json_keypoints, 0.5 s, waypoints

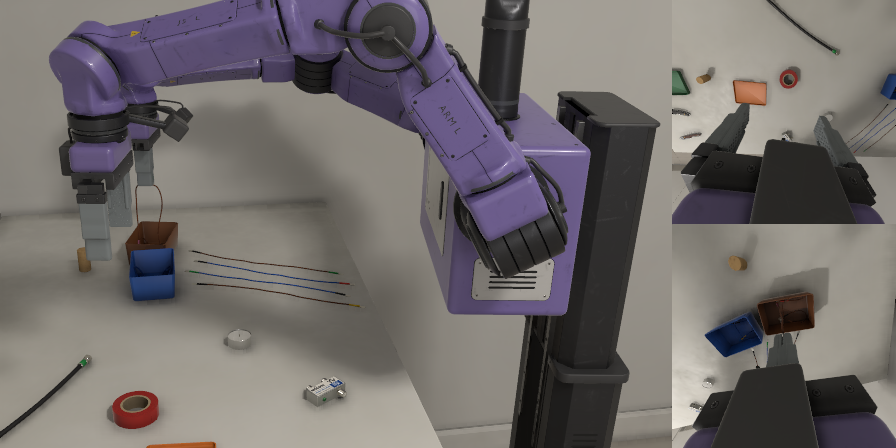R 647 -326 167, 0 0 -100, -3 -100 0, 1. L 567 218 282, 0 0 -100, 0 -100 0, 94. Base. Camera 309 1093 652, -2 -93 -38, -100 2 2
{"right": {"points": [647.7, -325.3, 286.8, 647.5, -315.4, 166.7, 646.9, -336.0, 166.8]}, "left": {"points": [566.7, 218.1, 401.9, 566.6, 161.1, 281.9, 566.6, 275.1, 281.9]}, "base": [0.0, 0.0, 0.000]}

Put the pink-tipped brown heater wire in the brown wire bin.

{"right": {"points": [646.0, -334.2, 166.3, 646.2, -324.7, 46.2, 645.5, -344.7, 46.3]}, "left": {"points": [566.2, 218.3, 402.3, 566.1, 161.3, 282.3, 566.2, 275.3, 282.3]}}
